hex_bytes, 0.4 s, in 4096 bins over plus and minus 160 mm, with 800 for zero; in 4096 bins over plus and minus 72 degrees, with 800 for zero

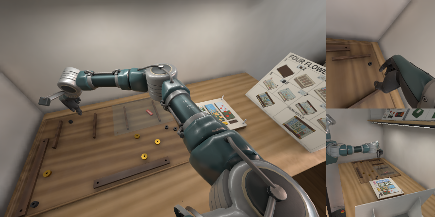R -418 457 418, 1 100 -1, -88 1 47, 19, tips 15 23 125, 15 70 125, 6 43 74, -10 40 66, -22 39 60. Base. Head -38 46. Camera 557, 0 72 69, 100 0 0

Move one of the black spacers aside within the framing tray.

974AD59C57F680086CCCA800800800800800800800800800800800800800800800800800800800800
